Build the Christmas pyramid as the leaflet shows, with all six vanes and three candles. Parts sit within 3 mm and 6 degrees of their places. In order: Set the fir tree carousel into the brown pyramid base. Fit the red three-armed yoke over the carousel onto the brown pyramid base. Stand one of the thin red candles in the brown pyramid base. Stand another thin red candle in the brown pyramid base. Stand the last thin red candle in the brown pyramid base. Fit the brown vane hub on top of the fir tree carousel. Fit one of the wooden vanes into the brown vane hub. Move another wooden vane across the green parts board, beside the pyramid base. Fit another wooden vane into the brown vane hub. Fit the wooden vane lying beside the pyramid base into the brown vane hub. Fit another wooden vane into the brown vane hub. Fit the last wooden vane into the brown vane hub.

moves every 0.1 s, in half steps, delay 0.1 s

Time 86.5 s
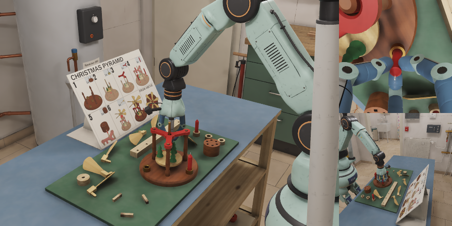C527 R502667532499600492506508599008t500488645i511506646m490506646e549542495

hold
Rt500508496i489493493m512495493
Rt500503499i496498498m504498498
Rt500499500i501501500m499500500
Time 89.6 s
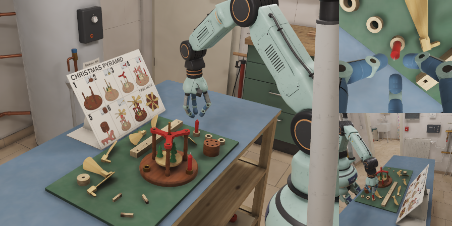C527 R527662571509599495408511539023t500481646i517510647m483510647e557549511

hold
hold
R500520500
R502540499501500498500
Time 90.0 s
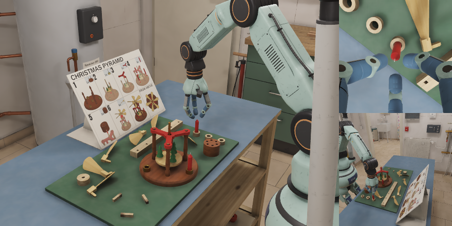C527 R527663571509599496409510539023t500481646i517510647m483510647e557549512

R502542499
R502532499
R502518499
hold
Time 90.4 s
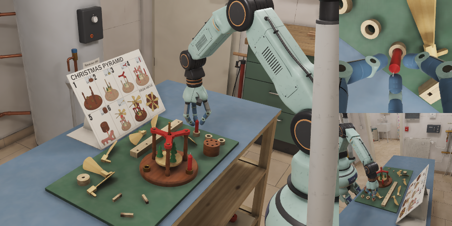C527 R527671570510599496409511539023t500481646i517510647m483510647e555552514

R500500500
hold
Rt500505500i496498500m505497500
hold
Rt500505500i496497500m505497500
Rt500505500i495497500m505497500
